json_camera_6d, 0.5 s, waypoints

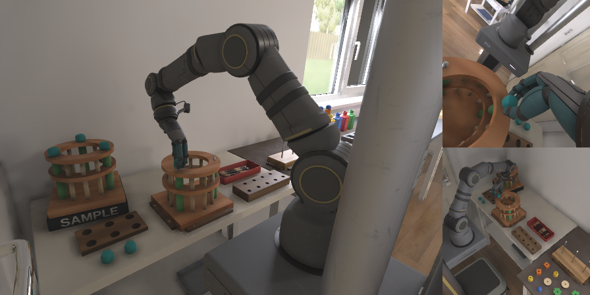R -115 38 655, -4 94 34, 48 32 -82, 21, tips 13 21 105, 21 54 106, 5 54 106. Base. Camera 442, 3 -94 -34
{"arm": {"position": [-0.115, 0.038, 0.655], "rotation": [0.877, -0.136, 0.461, 0.480, 0.318, -0.818], "gripper": 0.021, "thumb": [0.013, 0.021, 0.105], "index": [0.021, 0.054, 0.106], "middle": [0.005, 0.054, 0.106]}, "base": [0.000, 0.000, 0.000]}

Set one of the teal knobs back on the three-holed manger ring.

{"arm": {"position": [-0.115, 0.044, 0.657], "rotation": [0.879, -0.135, 0.458, 0.476, 0.319, -0.819], "gripper": 0.006, "thumb": [0.014, 0.028, 0.103], "index": [0.019, 0.049, 0.105], "middle": [0.005, 0.051, 0.105]}, "base": [0.000, 0.000, 0.000]}
